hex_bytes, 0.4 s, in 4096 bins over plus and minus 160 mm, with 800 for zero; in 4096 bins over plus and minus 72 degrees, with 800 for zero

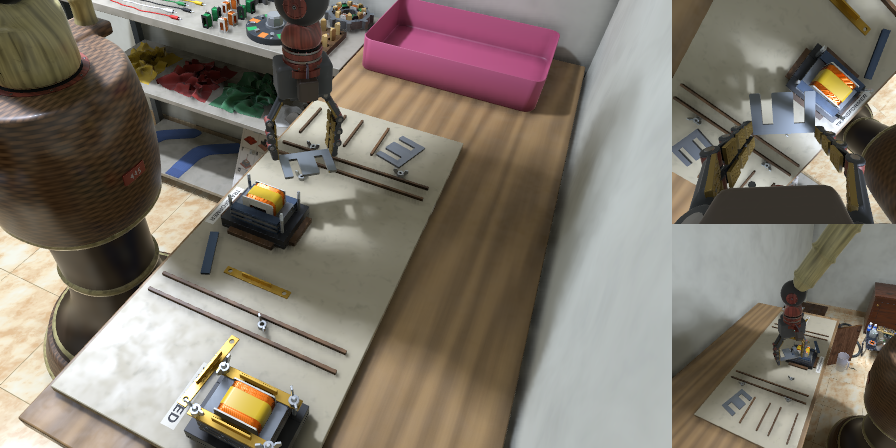R -36 571 744, 1 100 0, -96 1 -27, 95. Base. Camera 692, 3 72 69, 100 -4 0

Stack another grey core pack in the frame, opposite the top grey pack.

77C8C7868800801B785E1800800800
